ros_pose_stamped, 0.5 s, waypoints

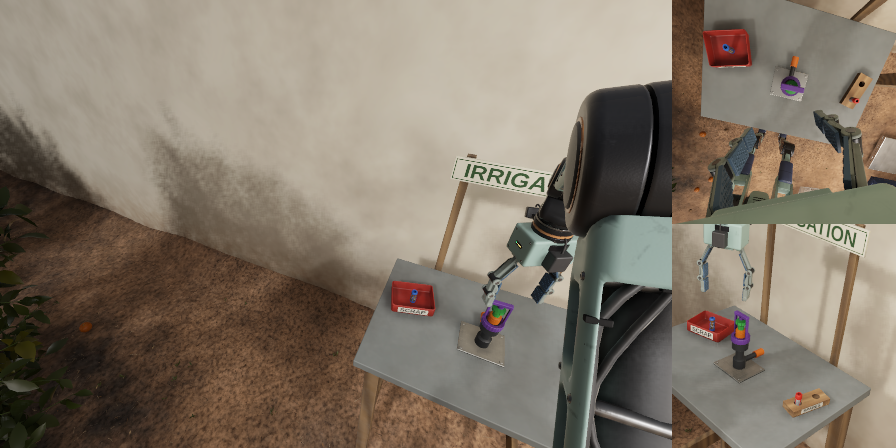R 531 4 1047, 0 0 -100, 49 -87 0, 100. Base. Camera -2 173 1555, 72 34 -61, 43 -90 0
pose: {position: {x: 0.5314, y: 0.0038, z: 1.0473}, orientation: {x: 0.967, y: 0.254, z: 0.001, w: 0.001}}
gripper: {position: 0.0999}
base: {forward: 0.0000, left: 0.0000, turn_left: 0.000}

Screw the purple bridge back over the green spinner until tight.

finished: true
